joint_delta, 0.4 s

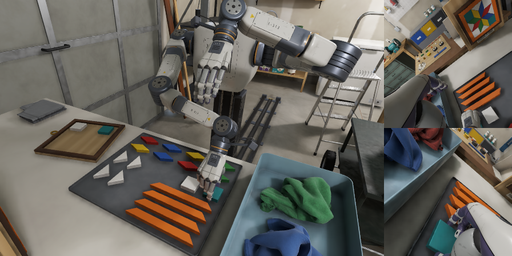R joints 66 -10 -90 66 30 -79 84, 564 176 21, 0 1 -100, 100 -1 0, 33, tips 15 14 124, 15 80 126, 6 44 73, -10 41 65, -21 40 58. L joints 101 38 -73 112 72 -98 70, 525 113 359, 0 0 -100, -100 0 0, 96, tips 15 12 123, 21 -106 124, 4 -106 125, -13 -107 122, -28 -104 102. Torso joints 687. Base. Camera 1102 347 608, -77 -37 -52, -45 89 3

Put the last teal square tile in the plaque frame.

R507505508513505489497484t500515498i501486498m500500496r500500496l501501496 B500500500
